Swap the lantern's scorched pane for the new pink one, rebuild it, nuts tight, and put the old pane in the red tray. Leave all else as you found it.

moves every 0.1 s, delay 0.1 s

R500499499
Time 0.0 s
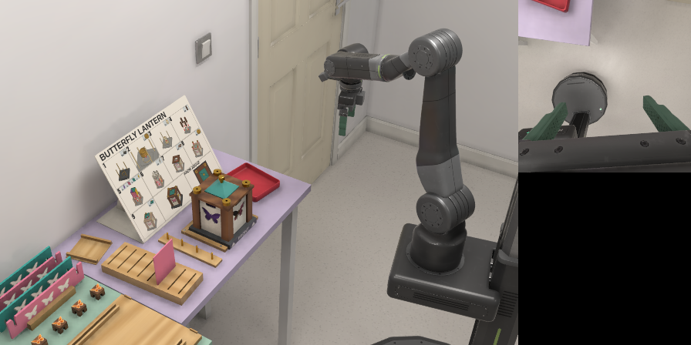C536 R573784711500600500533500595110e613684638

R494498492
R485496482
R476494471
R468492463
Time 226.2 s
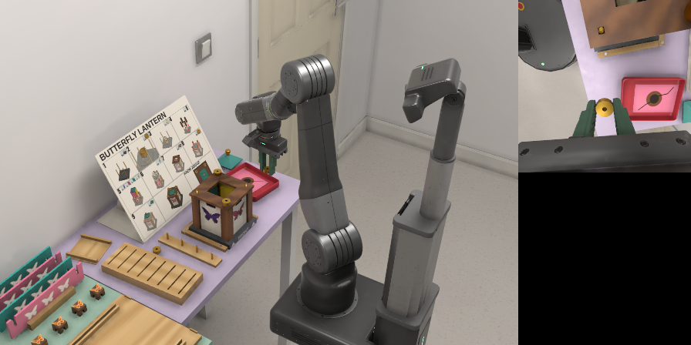C536 R510802674500600501415500552024e533686605

R475472470499445500500
R474478470499448500500
R479494475500461500500
R486508483500475501500
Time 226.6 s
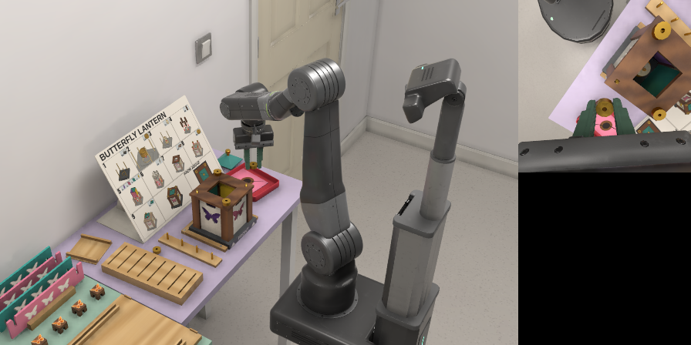C536 R499790661501600500404501472024e536682592

R494509492499488501500
R499503498
R500500500
hold
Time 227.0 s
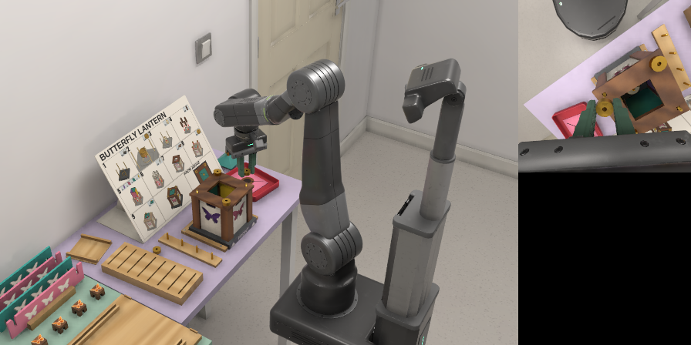C536 R495792656500600500413500451024e536682591

hold
hold
hold
R500500500
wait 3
R501507500
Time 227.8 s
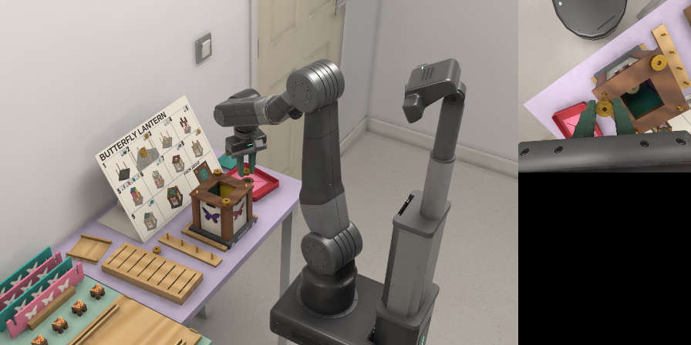C536 R495792657500600500413500451024e535682591

R501514500
R500516500
R500515500
R500512500
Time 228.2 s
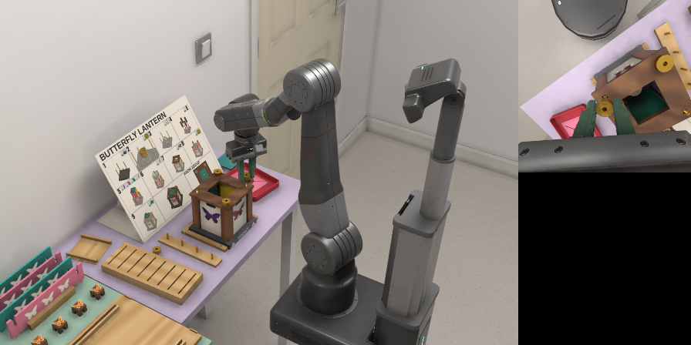C536 R495797657500600500413500451024e533683593

R500509500
R501506499
R501505499
hold
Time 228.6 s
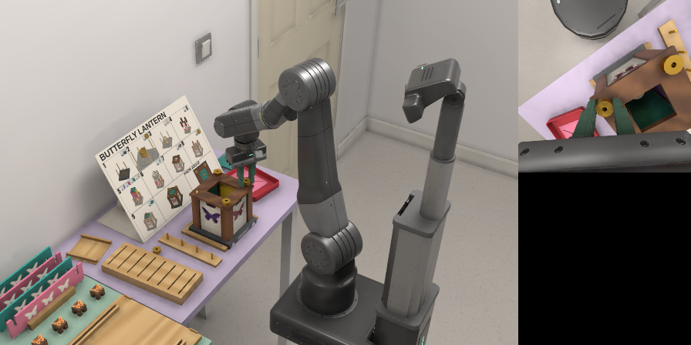C536 R495802657500600500413500451024e531684596

hold
R500501500500524500500
R500501500500549500500
R500501500500558500500
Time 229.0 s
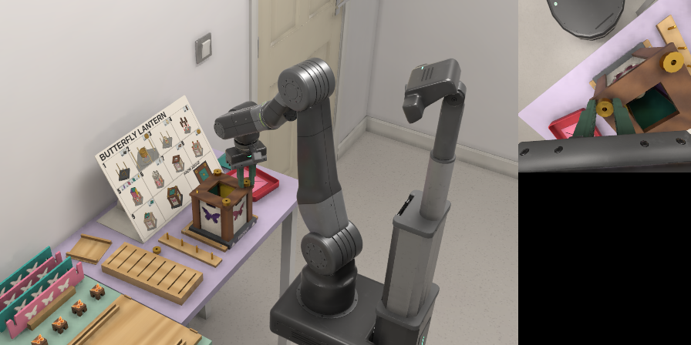C536 R495802657500600500410500456024e531684596

R500501500500558500500
R500501500500558500500
R500501500500559500500
R500501500500559500500
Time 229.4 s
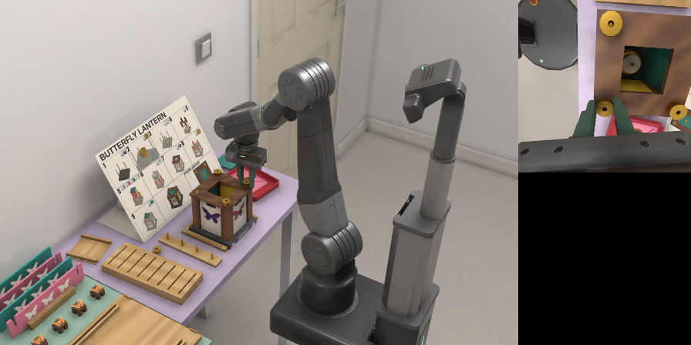C536 R495803657500600500413500549024e531684596

R501501500500558500500
R501501500500558501500
R501501500500559500500
R501501500500559500500
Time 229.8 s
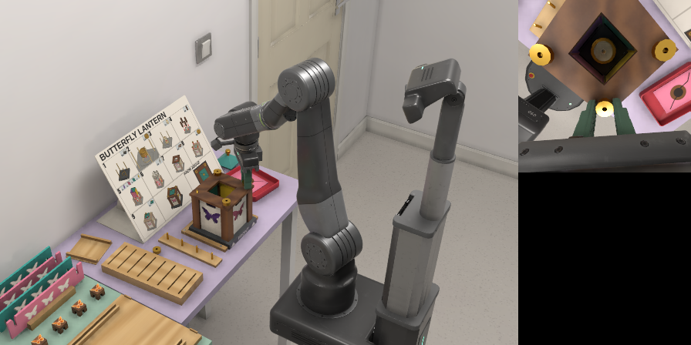C536 R495803657500600500483500599024e531684596

R500501500500558500500
R500501500500558500500
R501501500500559500500
R501501500500559500500
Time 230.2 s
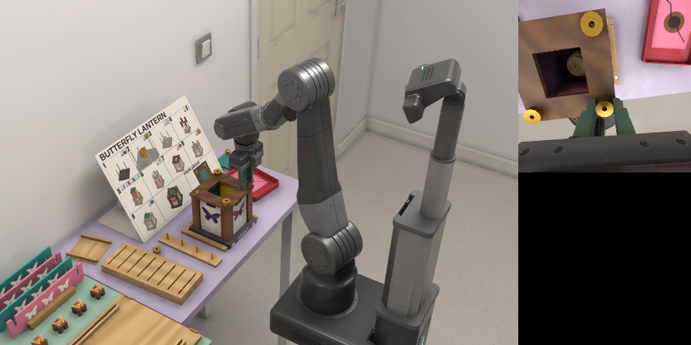C536 R495803657500600500566500576024e531684596

R501501500500558500500
R500501500500558500500
R500501500500559500500
R500501500500559501500
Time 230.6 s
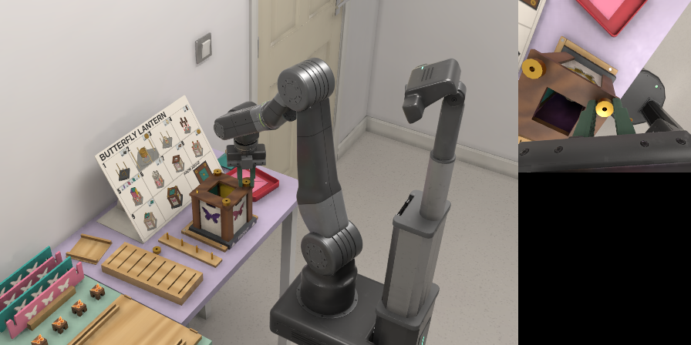C536 R495803657501600500600499497024e531684596

R501501500500558501500
R501501500500558500500
R500501500500559500500
R500501500501559500500
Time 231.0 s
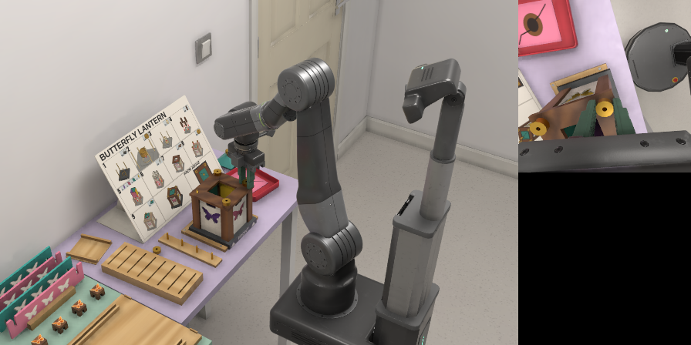C536 R495803657500600500561500421024e531684596

R500501500501558500500
R500501500500558500500
R500501500500555501510
R500501500500534500500
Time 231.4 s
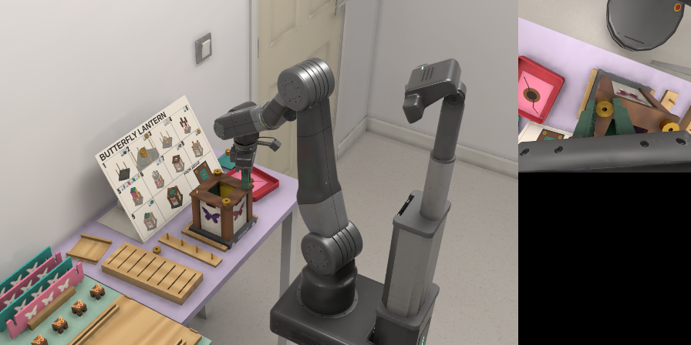C536 R495803657500600500477500403024e530684596

R500501500500512500500
hold
hold
hold
